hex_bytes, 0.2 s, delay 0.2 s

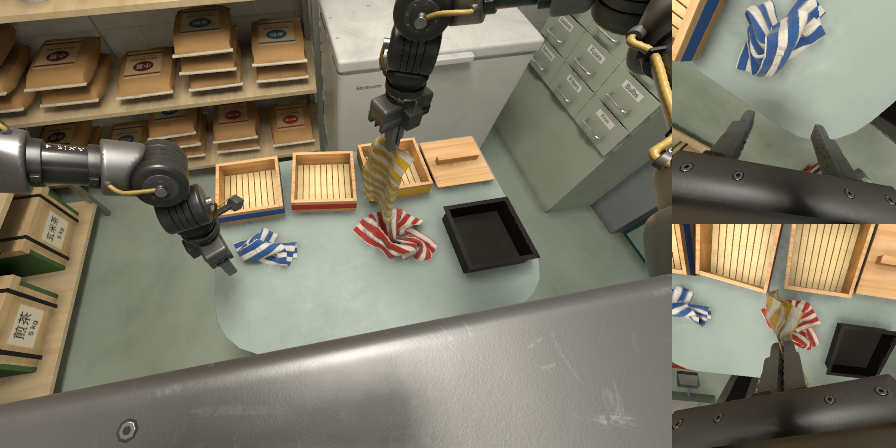R 120 491 473, 0 100 0, 86 0 51, 3. L -258 657 283, 0 100 0, 58 0 -82, 70. Camera 808, 0 87 49, 100 0 0

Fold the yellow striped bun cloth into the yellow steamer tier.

8A592F7F280A8038A1FFE8008008008008008005E1
